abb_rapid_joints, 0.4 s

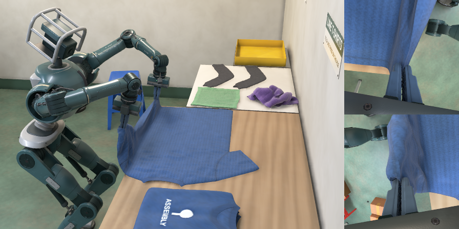R joints 127 49 -115 94 -56 103 -47, 415 -265 970, -25 1 -97, 97 0 -25, 3. L joints 119 42 -120 96 -62 85 -45, 451 223 879, -16 -1 -99, -99 0 16, 4. Torso joints 249. Base. Camera 923 -1801 1836, -17 87 -46, 98 18 -2
T_ROB_R: MoveAbsJ [127.1,48.7,-114.6,94.4,-56.1,102.9,-47.4], vmax, fine, tool0;
T_ROB_R: g_MoveTo 2.8;
T_ROB_L: MoveAbsJ [119.3,42.0,-120.2,95.6,-62.2,85.3,-45.3], vmax, fine, tool0;
T_ROB_L: g_MoveTo 4.1;
Set_torso [248.9];
Set_base [0.0,0.0,0.0];

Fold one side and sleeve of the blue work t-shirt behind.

T_ROB_R: MoveAbsJ [123.7,42.4,-113.7,81.8,-56.1,106.0,-53.1], vmax, fine, tool0;
T_ROB_R: g_MoveTo 0.6;
T_ROB_L: MoveAbsJ [117.6,39.3,-119.5,89.5,-60.5,87.8,-48.2], vmax, fine, tool0;
T_ROB_L: g_MoveTo 0.0;
Set_base [-0.1,0.0,0.0];
